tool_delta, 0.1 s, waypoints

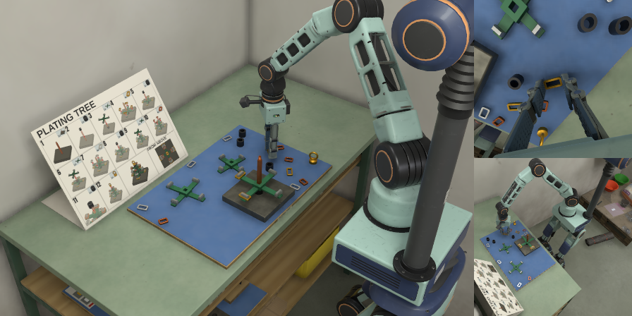R 101 1114 1482, 1 100 0, -20 0 98, 33. Base. Camera 1156, 0 61 79, 100 0 0

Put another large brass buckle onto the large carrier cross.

R508463453500500474493 B500501500
